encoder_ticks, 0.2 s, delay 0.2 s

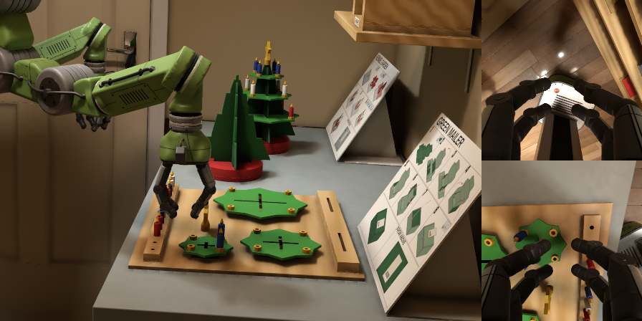R joints 67 2 69 40 126 141 -88, 274 -640 101, 2 -1 -100, -84 54 -2, 23, tips 18 -20 146, 18 19 147, -18 20 146, -18 -20 146. L joints 0 -31 80 63 122 145 -128, 439 199 63, -1 0 -100, 35 -94 0, 26, tips 18 21 146, 18 -21 147, -18 -21 147, -18 21 147. Torso joints 681. Base. Camera -411 -1868 578, 53 81 -26, 84 -53 6
2808,2075,2829,2499,3481,3654,1041,23,18,-20,146,18,19,147,-18,20,146,-18,-20,146,2053,1691,2953,2765,3435,3700,590,26,18,21,146,18,-21,147,-18,-21,147,-18,21,147,681,0,0,2048

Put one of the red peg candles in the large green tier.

2807,1877,2944,2590,3444,3691,1009,24,18,-20,146,18,20,147,-18,20,146,-18,-20,146,2051,1692,2954,2764,3435,3701,591,26,18,21,146,18,-21,147,-18,-21,147,-18,21,147,681,0,0,2048
